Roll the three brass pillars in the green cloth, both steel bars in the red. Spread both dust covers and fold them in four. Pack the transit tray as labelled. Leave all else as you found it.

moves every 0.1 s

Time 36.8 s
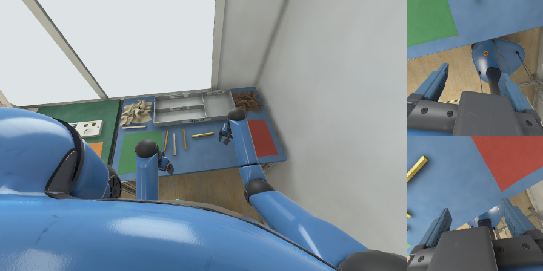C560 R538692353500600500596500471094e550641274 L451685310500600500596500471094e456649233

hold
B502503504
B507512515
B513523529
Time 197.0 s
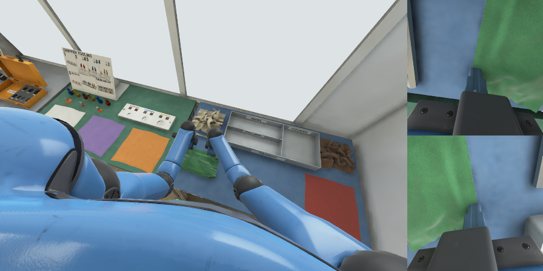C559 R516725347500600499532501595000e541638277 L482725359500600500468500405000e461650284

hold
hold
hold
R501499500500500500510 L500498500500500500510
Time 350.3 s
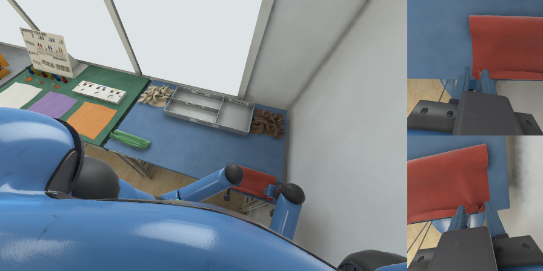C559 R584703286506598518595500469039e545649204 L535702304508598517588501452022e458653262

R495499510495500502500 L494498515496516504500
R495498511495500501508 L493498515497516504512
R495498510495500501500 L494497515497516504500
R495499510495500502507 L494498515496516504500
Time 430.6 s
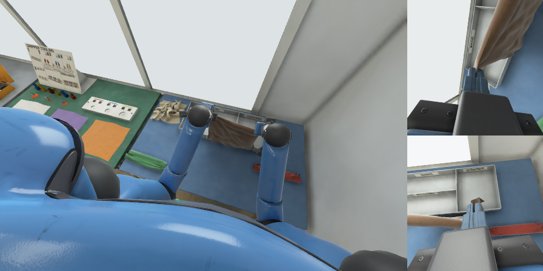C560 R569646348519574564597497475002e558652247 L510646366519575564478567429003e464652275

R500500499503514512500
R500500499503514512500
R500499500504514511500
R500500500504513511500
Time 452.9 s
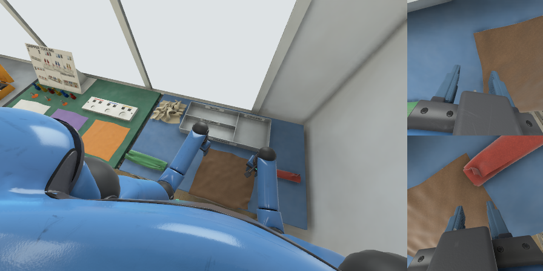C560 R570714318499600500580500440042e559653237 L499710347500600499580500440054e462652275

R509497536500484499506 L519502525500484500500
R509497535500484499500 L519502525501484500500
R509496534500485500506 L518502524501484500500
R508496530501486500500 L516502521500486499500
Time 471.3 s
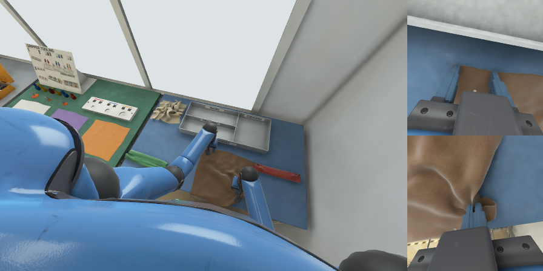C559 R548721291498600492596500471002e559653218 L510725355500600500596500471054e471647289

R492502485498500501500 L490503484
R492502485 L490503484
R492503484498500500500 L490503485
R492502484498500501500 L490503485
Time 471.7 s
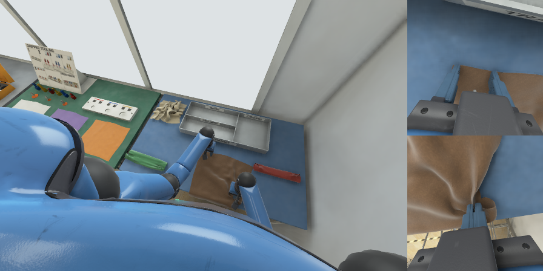C559 R545722284497599489596500471002e560652213 L506725349500600500596500471054e467650282

R492502485 L491503484
R492502485499500500500 L491503484
R494502486498500500500 L492503486
R497502488498500501514 L493503489
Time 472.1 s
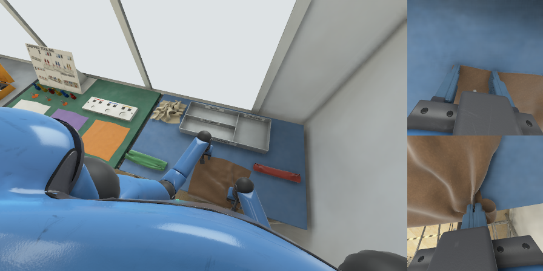C559 R542723278496599487596500471002e562651209 L503725344500600500596500471054e463652276

R500501492 L495503492
R502500495500500500528 L497503495
R504500496 L498503497
R506500498500500500522
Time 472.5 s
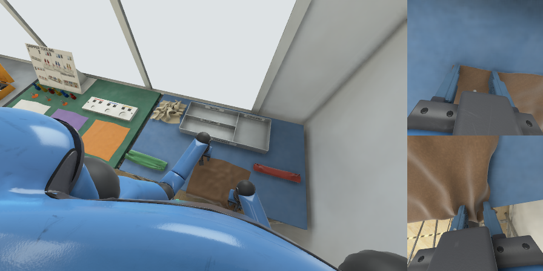C559 R543723275496599487596500471037e563650206 L502725342500600500596500471054e462652274

R506500499
R505500499
R503500499
R502500500
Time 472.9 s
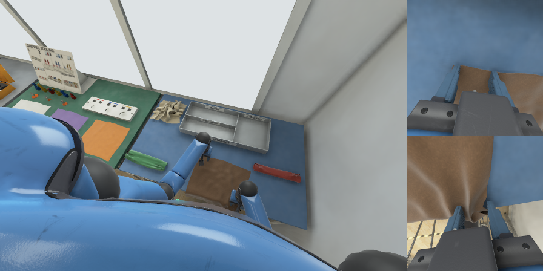C559 R545723275496599487596500471044e562650205 L502725342500600500596500471054e462652274

R501500500
hold
hold
hold
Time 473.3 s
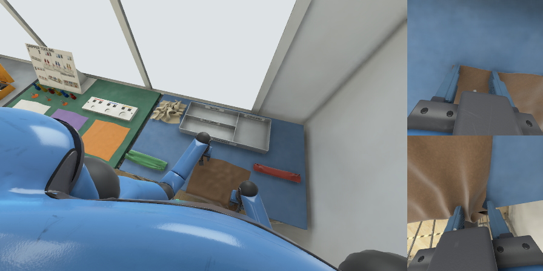C559 R545723275496599487596500471044e562650205 L502725342500600500596500471054e462652274

hold
hold
hold
hold
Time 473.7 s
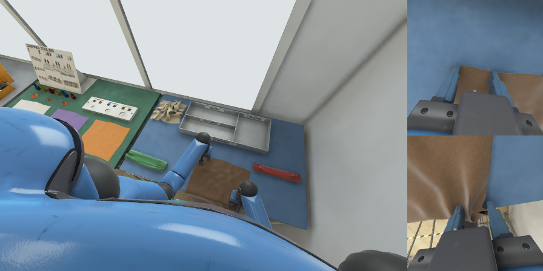C559 R545723275496599487596500471044e562650205 L502725342500600500596500471054e462652274

hold
hold
hold
hold
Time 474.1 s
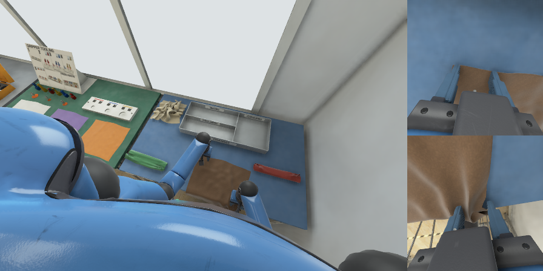C559 R545723275496599487596500471044e562650205 L502725342500600500596500471054e462652274

hold
hold
R500498501
R501495502
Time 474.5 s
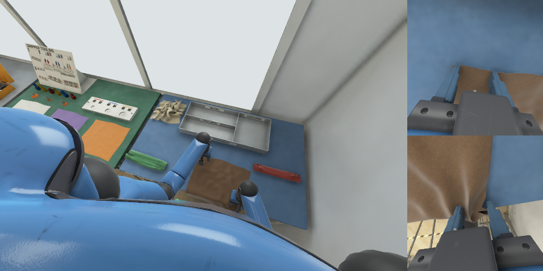C559 R545723275496599487596500471044e562650205 L502725342500600500596500471054e462652274

R501491504501500499500
R501488506502500499506
R502487509503500499500
R504487512503500499510
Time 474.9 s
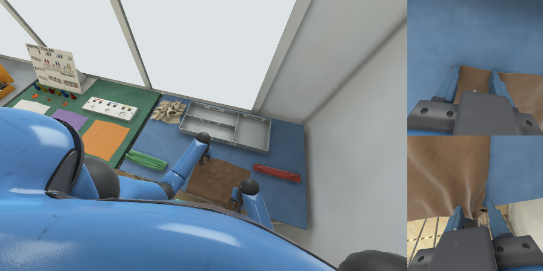C559 R546718278497600491596500471045e562650205 L502725342500600500596500471054e462652274

R507490518502500499500
R508493523502500499500
R510497528502500499500
R511500532502500500500
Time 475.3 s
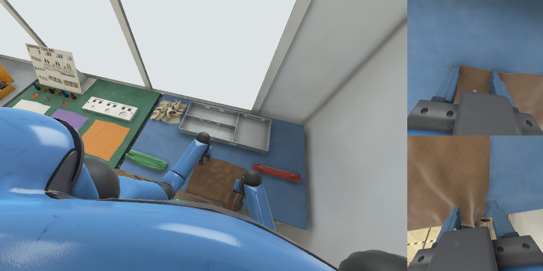C559 R550715289498600494596500471054e559652212 L502725342500600500596500471054e462652274

R512501533502500500500
R512501533502500499500
R512501533502500499500
R512501533503500499500
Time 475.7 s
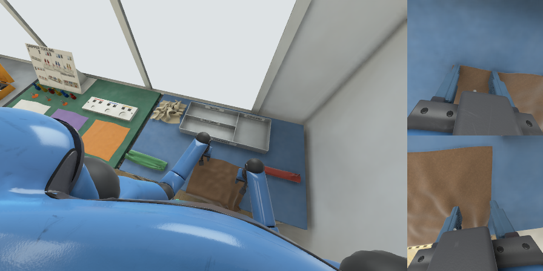C559 R555716303499600497596500471054e557653224 L502725342500600500596500471054e462652274

R512502532
R511502531502500499500
R510504527502500499500
R507506521
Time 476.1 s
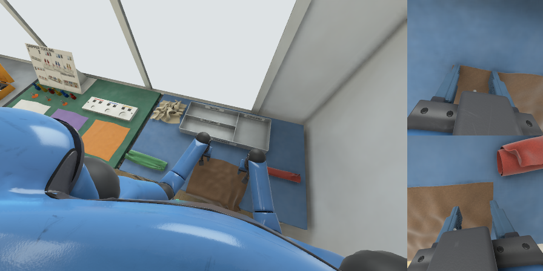C559 R560718316500600499596500471054e558653236 L502725342500600500596500471054e462652274

R505507515
R503507509501500500500
R501506505
R500504503
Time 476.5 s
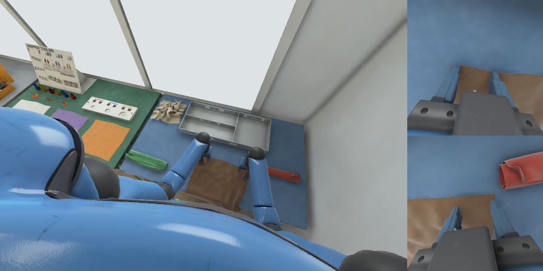C559 R561720320500600500596500471054e558653240 L502725342500600500596500471054e462652274

R500502501
hold
hold
R500501501
R500502501
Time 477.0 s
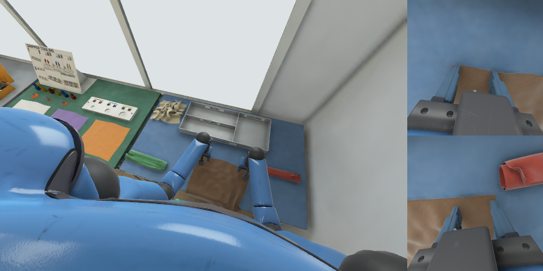C559 R561721320500600500596500471054e558653240 L502725342500600500596500471054e462652274

R500503502
R500505503
R500506503
R500506503
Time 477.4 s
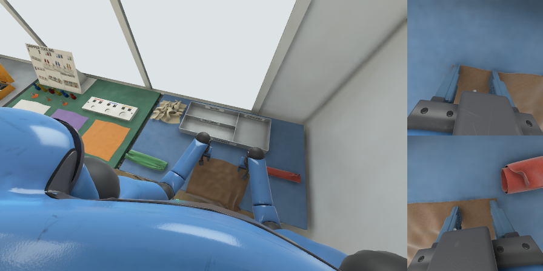C559 R561723321500600500596500471054e558653242 L502725342500600500596500471054e462652274

R500504503
R500503502
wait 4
R499502500
R499503500
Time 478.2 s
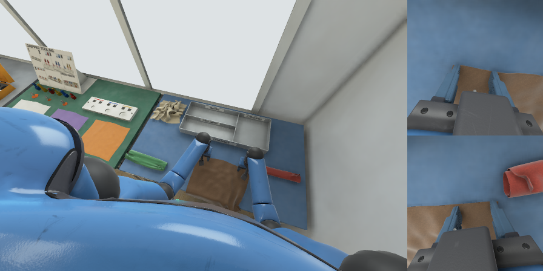C559 R561724321500600500596500471054e558652243 L502725342500600500596500471054e462652274

R500504500
R500505500 L499504500
R500504500
hold
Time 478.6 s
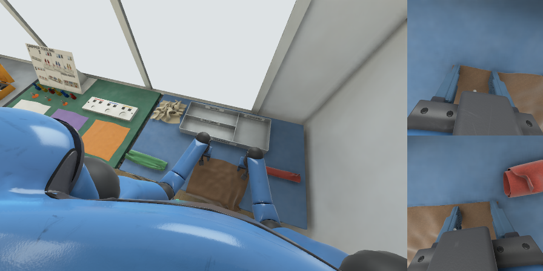C559 R562725322500600500596500471054e558652243 L502725342500600500596500471054e462652275

hold
R500504500500500500495 L500504500500500500495
R499504500 L501504499
R497504501500500500490 L502504499500500500490
R497504501 L502504499
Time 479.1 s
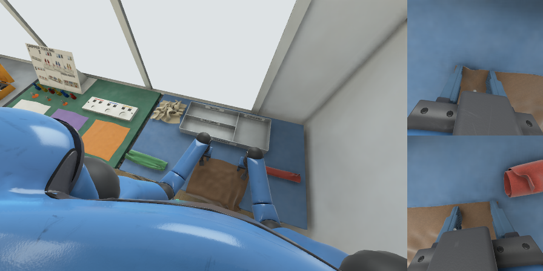C559 R561725322500600501596500471054e558652243 L502725342500600500596500471044e462652274

R497504501500500500490 L502503499499500500494
R497504501499500500495 L503503499
R497504500499500500490 L503503499500500500495
R498504500 L503503499
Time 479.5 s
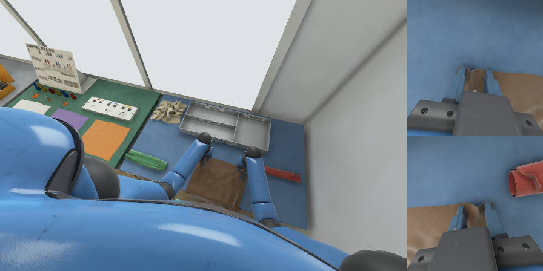C559 R560724322500600500596500471034e558652244 L503725342500600500596500471034e463652274

R498504500500500500495 L503503499500500500495
R497504500 L504503499
R498504500500500500494 L503503499500500500494
R497504500 L503503499
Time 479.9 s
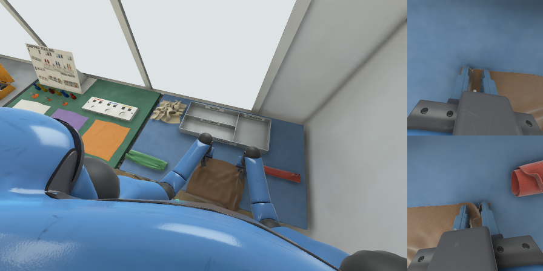C559 R559724323500600501596500471024e558652244 L504725341500600500596500471024e463652274

R497504500499500500495 L503503499499500500495
R497504500 L503503500
R498504500500500500494 L503503500500500500495
R497504501 L503503499
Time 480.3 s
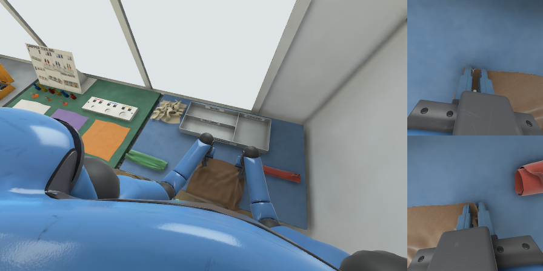C559 R558725323500600501596500471014e558652244 L506725341500600500596500471015e463652275

R497504501500500500493 L503503499500500500492
R496505501499500500493 L505503499500500500492
R495505501 L507503499
R496504501500501501495
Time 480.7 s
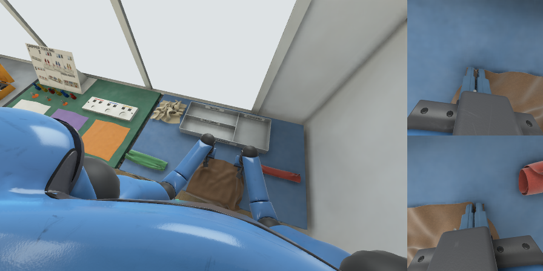C559 R556725324501600500596499471005e557652245 L507725340500600500596500471007e464652275

L502503500
R500504500500500500500
hold
hold
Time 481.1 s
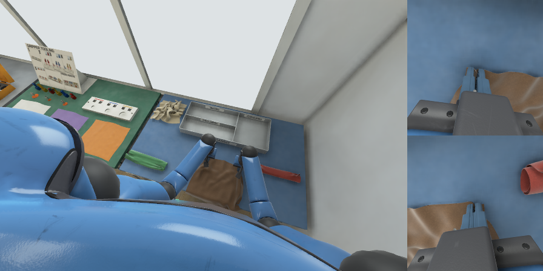C559 R555724324500600500596500471003e557652245 L508725340500600500596500471007e464652275

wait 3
R500503500 L500502500
R500502499 L500501500
R500499499 L500498500
R500496499 L500495499
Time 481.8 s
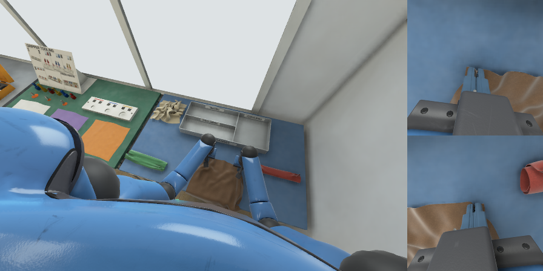C560 R555724323500600500596500471002e557652244 L507724339500600500596500471005e464652274

R500492498 L499491498500500500495
R500489496 L498488496
R499486494 L498486494
R498484493 L497484492
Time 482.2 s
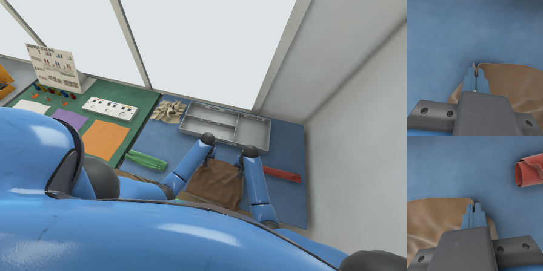C560 R555719321500600501596500471002e557653242 L507718338500600500596500471003e462652272

R498482491 L496481490
R498480489 L496480489
R497478488 L496479487
R497478487 L495478486
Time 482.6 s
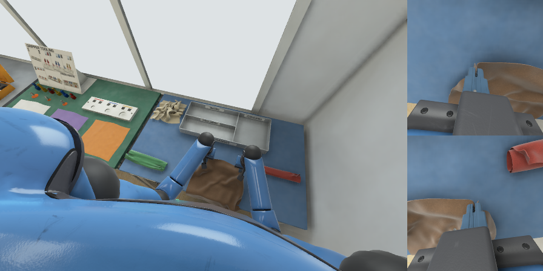C560 R554709316500600501596500471002e557653237 L505709332500600500596500471003e459653267

R496479485 L494479485
R496481484 L495481485
R495483483 L494483483
R495485481 L494485481
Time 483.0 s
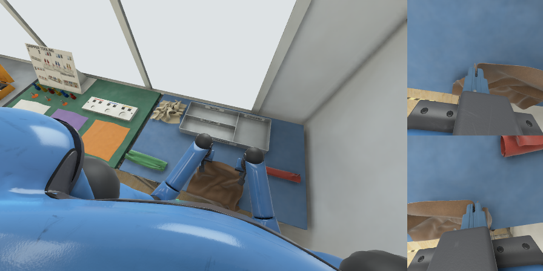C560 R552701309500600501596500471002e557653231 L502701325500600500596500471003e456653262

R494488479 L493488478
R493490478 L493490477
R493490477 L493490477
R493490477 L493490476
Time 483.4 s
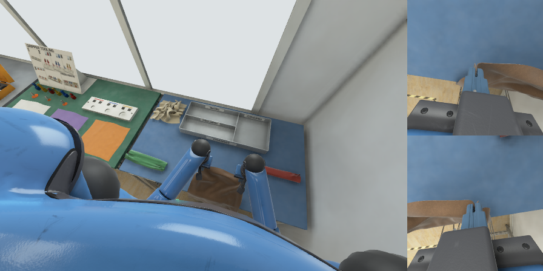C559 R549696299500600501596500471002e558653222 L499696315500600500596500471003e450653255

R493491477 L492491477
R494491479 L493491479
R495492482 L494492481
R496494486 L496494485
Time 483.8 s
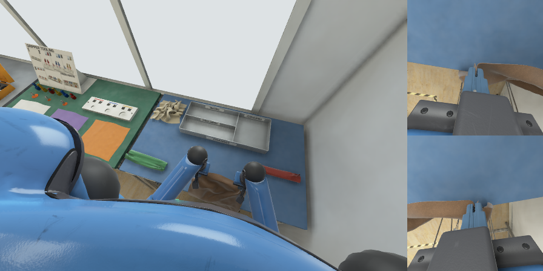C559 R547692291500600501596500471002e560652215 L496692306500600500596500471003e444652249

R497496490 L497496490
R498498494 L498498494
hold
hold
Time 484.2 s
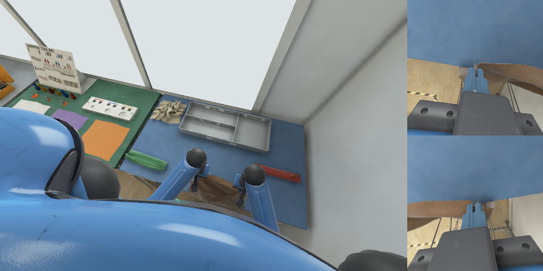C559 R546692288500600500596500471002e561652212 L496691304500600500596500471003e442652247

L500500500
hold
hold
hold
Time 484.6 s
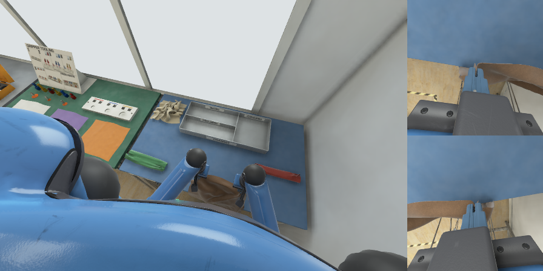C560 R546692288500600500596500471002e561652212 L496691304500600500596500471003e442652247

hold
hold
hold
hold
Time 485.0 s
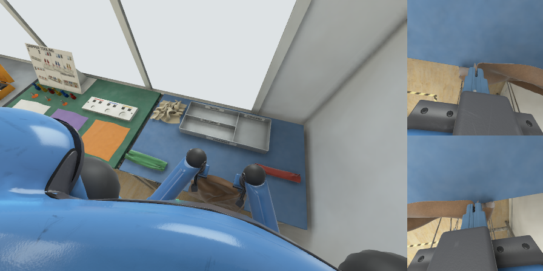C560 R546692288500600500596500471002e561652212 L496692304500600500596500471003e442652247

hold
hold
hold
hold
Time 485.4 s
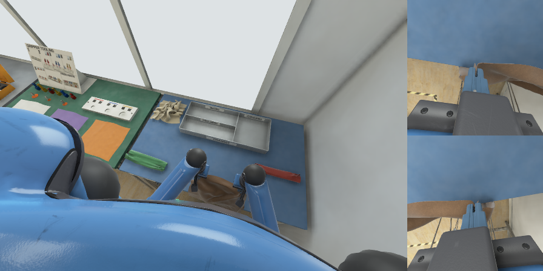C560 R546692288500600500596500471002e561652212 L496692304500600500596500471003e442652247

hold
hold
hold
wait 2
R501500502 L501500502
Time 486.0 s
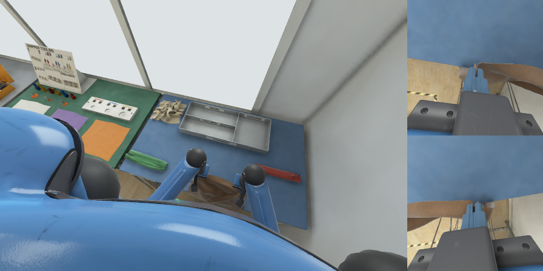C560 R546692288500600500596500471002e561652212 L496692304500600500596500471003e442652247

R501501504 L501501505
R502502508 L502503509
R504504513 L504504512
R506505517 L505505517
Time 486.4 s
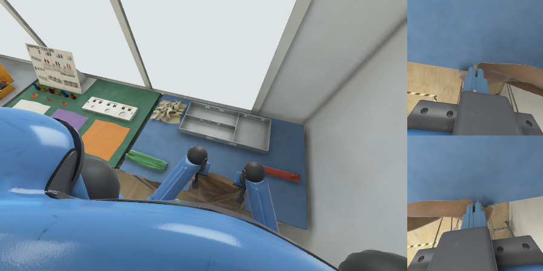C559 R547693292500600500596500471002e560652215 L497693307500600500596500471003e445652250

R506506520 L506506521
R507507522 L507507522
R507507522 L507507522
R507507522 L507507522
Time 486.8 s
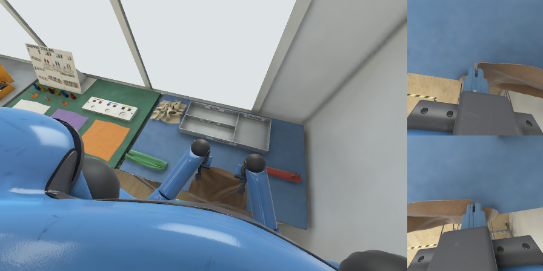C560 R550696301500600500596500471002e558653223 L500696317500600500596500471003e451653256

R507507523 L507507522
R507508522 L507508522
R506509521 L506509522
R506510521 L506509522
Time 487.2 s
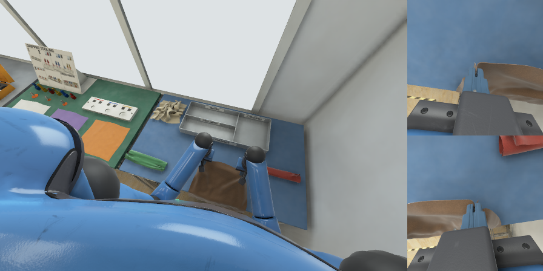C560 R553700311500600500596500471002e557653232 L502700327500600500596500471003e456653263

R507510521 L506510521
R506511520 L506511520
R506512519 L506512520
R506512520 L506512520
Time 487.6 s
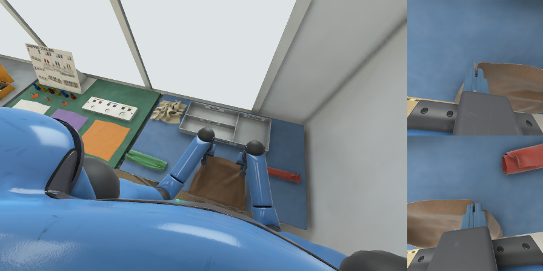C560 R556705320500600500596500471002e557653240 L505705336500600500596500471003e461653270

R506512520 L506512520
R506512520 L506512521
R506512519 L506512521
R506511519 L506511519
